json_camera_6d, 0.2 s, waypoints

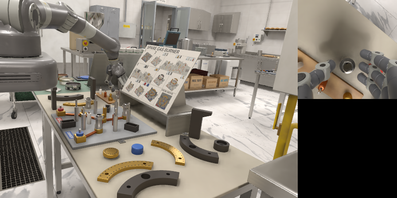R -196 -61 1467, 7 88 46, 92 12 -37, 50, tips 0 -38 176, 30 36 178, 0 36 178, -30 36 178. Base. Camera 405, 8 -96 -27
{"arm": {"position": [-0.196, -0.061, 1.467], "rotation": [0.380, -0.455, 0.806, 0.922, 0.116, -0.369], "gripper": 0.050, "thumb": [0.000, -0.038, 0.176], "index": [0.030, 0.036, 0.178], "middle": [0.000, 0.036, 0.178], "ring": [-0.030, 0.036, 0.178]}, "base": [0.000, 0.000, 0.000]}

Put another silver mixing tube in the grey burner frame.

{"arm": {"position": [-0.198, -0.058, 1.468], "rotation": [0.380, -0.457, 0.804, 0.922, 0.117, -0.369], "gripper": 0.051, "thumb": [0.000, -0.038, 0.176], "index": [0.030, 0.036, 0.178], "middle": [0.000, 0.036, 0.178], "ring": [-0.030, 0.036, 0.178]}, "base": [0.000, 0.000, 0.000]}
